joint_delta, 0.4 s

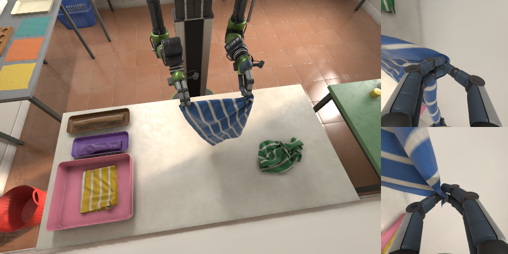R joints -10 3 132 -3 -89 3, 618 -142 463, 99 10 -7, 7 1 100, 0, tips 0 -6 145, 12 2 148, -12 3 147. L joints -19 -4 128 134 25 36, 613 113 466, 91 1 -41, 41 -4 91, 0, tips 0 5 142, 12 -7 146, -12 -3 144. Torso joints 766. Base. Camera 1012 -172 1057, -44 5 -90, 15 99 -1

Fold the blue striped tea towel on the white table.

R495501500495499502500t500518491i500486493m500484492 L504499501506497497500t500494497i500508497m500503499 B501426500
